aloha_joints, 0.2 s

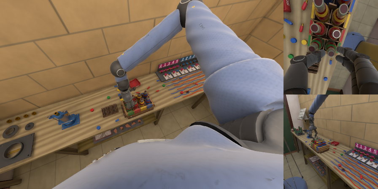R joints 94 18 -120 122 -63 -11 -9, 528 -12 989, -2 -1 -100, -95 -32 2, 32, tips 0 -28 177, 15 27 178, -15 27 178. Torso joints 923. Base. Head -15 57. Camera 126 -22 1725, 52 -14 -84, -26 -97 0
[1.635, 0.313, -2.098, 2.126, -1.107, -0.189, -0.150, 0.21, 0.000, -0.028, 0.177, 0.015, 0.027, 0.178, -0.015, 0.027, 0.178, 0.923, 0.000, 0.000, 0.000, -0.260, 0.994]

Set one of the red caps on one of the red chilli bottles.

[1.668, 0.320, -2.072, 2.152, -1.129, -0.154, -0.129, 0.21, 0.000, -0.028, 0.176, 0.015, 0.027, 0.178, -0.015, 0.027, 0.178, 0.922, 0.000, 0.000, 0.000, -0.259, 0.994]
